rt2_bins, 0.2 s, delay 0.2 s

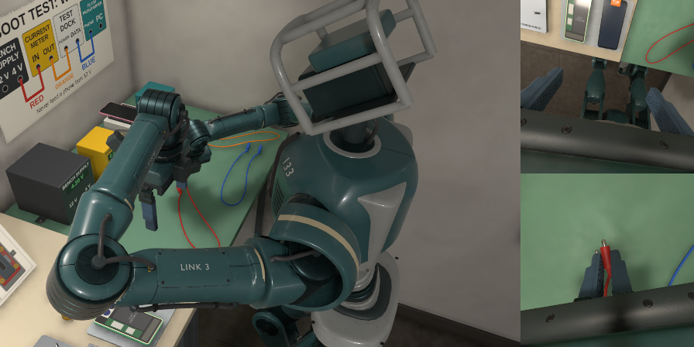R 475 -229 59, 29 -28 -92, -66 -76 2, 11. L 327 131 322, 0 0 -100, 0 -100 0, 110. Base. Camera -5 700 970, 20 -73 -65, -94 -33 8

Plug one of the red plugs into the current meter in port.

0 162 131 132 128 127 173 254 128 128 128 128 128 128 0 128 128 128
